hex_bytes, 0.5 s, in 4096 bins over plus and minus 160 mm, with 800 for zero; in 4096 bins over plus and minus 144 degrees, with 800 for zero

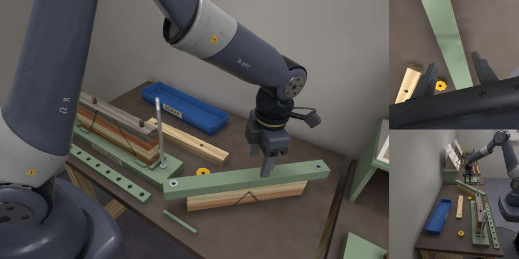R 165 429 414, 1 100 0, 18 0 -98, 58. Base. Camera 1363, 1 62 78, 100 -2 0

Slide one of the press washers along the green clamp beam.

E2480274A802804800BA6800800800
